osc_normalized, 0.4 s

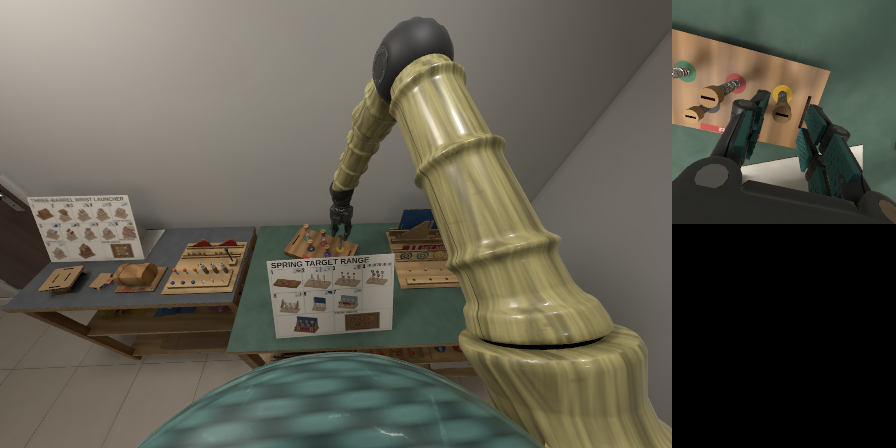R 781 -79 950, 0 0 -100, -50 -87 0, 42. Base. Camera 132 -6 1664, 70 -5 -71, -8 -100 0

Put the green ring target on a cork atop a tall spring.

[-0.075, -0.407, 0.162, 0.006, 0.004, -0.363, 0.46, 0.000, 0.000, 0.000]
